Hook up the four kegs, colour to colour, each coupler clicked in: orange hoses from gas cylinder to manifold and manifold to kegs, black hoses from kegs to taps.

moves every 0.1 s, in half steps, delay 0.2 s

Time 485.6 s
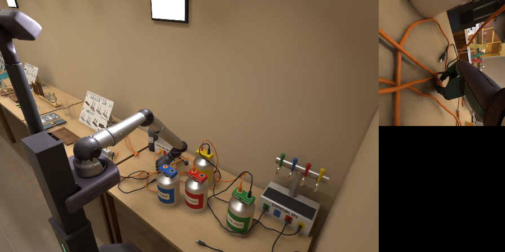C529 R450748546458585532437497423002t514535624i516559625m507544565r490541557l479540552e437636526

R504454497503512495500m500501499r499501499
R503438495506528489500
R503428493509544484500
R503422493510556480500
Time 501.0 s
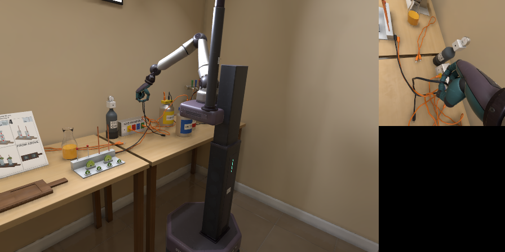C518 R426583631517598501402517491000t518537606i519553607m507545562r490543556l478541551e516478644

R502458500e509484482
R502476500
hold
hold
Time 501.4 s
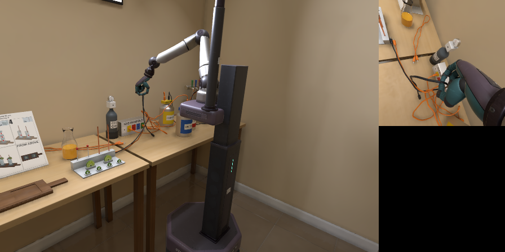C518 R426573631521598500402521498000t518537606i519553607m507545562r490543556l478541551e519473638

hold
hold
hold
R499482496501502494500
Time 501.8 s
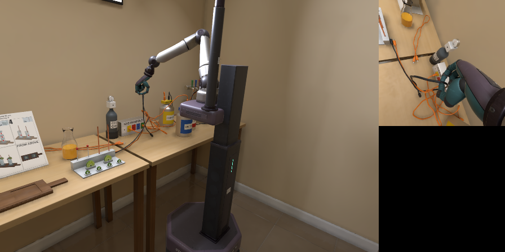C518 R426572631521598500402521498000t518537606i519553607m507545562r490543556l478541551e519472638

R494466491500506488500
R489440484500508482500
R485420475499510476500
R481394469500512471500
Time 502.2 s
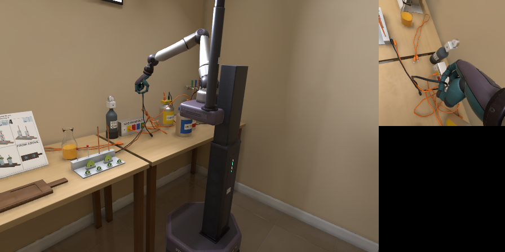C518 R425570630524597500403524500000t518537606i519553607m507545562r490543556l478541551e519472637

R482376463500512471500
R481362459499510476500e472484461
R485358458501506484500e479486466
R487354458502502491500
